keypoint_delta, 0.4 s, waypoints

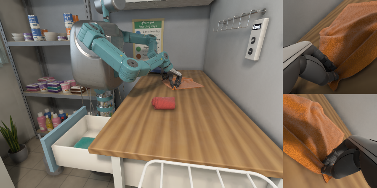R 222 306 941, 0 100 0, 98 0 21, 1, tips 16 35 125, 22 51 126, 8 51 125. L 191 306 1151, 1 100 0, -100 1 -7, 1, tips 15 -35 125, 21 -51 126, 4 -51 124. Base. Camera 1163, -1 36 93, 100 2 0

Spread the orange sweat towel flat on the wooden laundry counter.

R500501500504500501495500499t504538480i496475487m497489494 L501501501502500500493500499t505463481i497526486m501510494 B500500500
